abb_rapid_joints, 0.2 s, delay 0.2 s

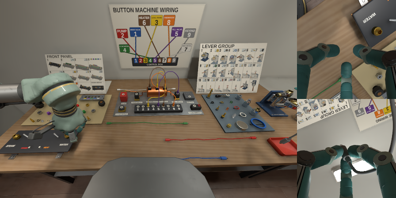R joints 62 95 11 93 -111 115 106, 320 -546 555, 91 20 -36, 15 64 76, 9, tips 0 -14 146, 11 5 147, -10 5 146. L joints 104 57 -95 139 -133 133 122, 330 307 150, 0 30 -96, 0 96 30, 25, tips 0 20 147, 17 -10 147, -18 -10 147. Torso joints 306. Base. Head 0 42. Camera 107 -1 547, 74 0 -68, 0 -100 0
T_ROB_R: MoveAbsJ [62.4,94.5,11.1,92.7,-111.4,114.6,105.8], vmax, fine, tool0;
T_ROB_R: g_MoveTo 8.7;
T_ROB_R: Set_thumb [0.0,-14.1,146.1];
T_ROB_R: Set_index [10.5,4.6,146.6];
T_ROB_R: Set_middle [-10.2,5.2,146.2];
T_ROB_L: MoveAbsJ [103.5,57.4,-95.5,139.3,-132.6,133.3,121.9], vmax, fine, tool0;
T_ROB_L: g_MoveTo 24.6;
T_ROB_L: Set_thumb [0.0,20.0,146.8];
T_ROB_L: Set_index [17.3,-10.5,146.9];
T_ROB_L: Set_middle [-17.8,-10.4,146.7];
Set_torso [306.0];
Set_base [0.0,0.0,0.0];
Set_head [0.0,42.4];

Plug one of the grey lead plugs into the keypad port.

T_ROB_R: MoveAbsJ [51.3,95.2,12.9,92.8,-93.7,100.3,110.1], vmax, fine, tool0;
T_ROB_R: g_MoveTo 0.2;
T_ROB_R: Set_thumb [0.0,-8.1,144.1];
T_ROB_R: Set_index [1.5,0.7,142.6];
T_ROB_R: Set_middle [-2.2,1.2,141.7];
T_ROB_L: MoveAbsJ [103.5,57.5,-95.5,139.3,-132.6,133.3,121.9], vmax, fine, tool0;
T_ROB_L: g_MoveTo 24.2;
T_ROB_L: Set_thumb [0.0,19.9,146.8];
T_ROB_L: Set_index [17.8,-10.9,146.9];
T_ROB_L: Set_middle [-17.9,-10.5,146.6];
